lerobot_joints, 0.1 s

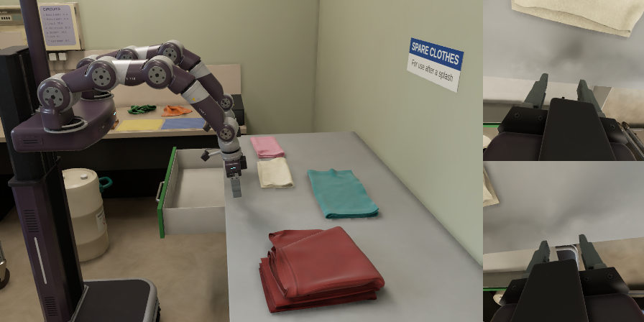R joints 2 69 8 63 10 34 -11, 598 -188 882, 11 10 -99, 1 -100 -10, 60. L joints -6 76 -6 71 9 33 -3, 593 118 882, 9 -9 -99, -3 -100 9, 60. Torso joints 811. Base. Camera 563 -1514 1534, 4 92 -38, 100 -5 -2
{"right_j1.pos": 2.3, "right_j2.pos": 69.5, "right_j3.pos": 7.6, "right_j4.pos": 63.1, "right_j5.pos": 10.3, "right_j6.pos": 34.0, "right_j7.pos": -10.9, "right_grip.pos": 64, "left_j1.pos": -5.6, "left_j2.pos": 75.7, "left_j3.pos": -5.8, "left_j4.pos": 71.5, "left_j5.pos": 8.7, "left_j6.pos": 32.8, "left_j7.pos": -3.0, "left_grip.pos": 64, "t1.pos": 810.5, "forward.pos": 0.0, "left.pos": 0.0, "turn_left.pos": 0.0}

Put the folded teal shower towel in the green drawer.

{"right_j1.pos": 2.5, "right_j2.pos": 70.0, "right_j3.pos": 7.4, "right_j4.pos": 62.4, "right_j5.pos": 10.5, "right_j6.pos": 34.2, "right_j7.pos": -10.1, "right_grip.pos": 64, "left_j1.pos": -5.4, "left_j2.pos": 76.1, "left_j3.pos": -5.8, "left_j4.pos": 70.8, "left_j5.pos": 10.0, "left_j6.pos": 32.1, "left_j7.pos": -2.6, "left_grip.pos": 64, "t1.pos": 810.5, "forward.pos": -0.1, "left.pos": 0.0, "turn_left.pos": 0.0}
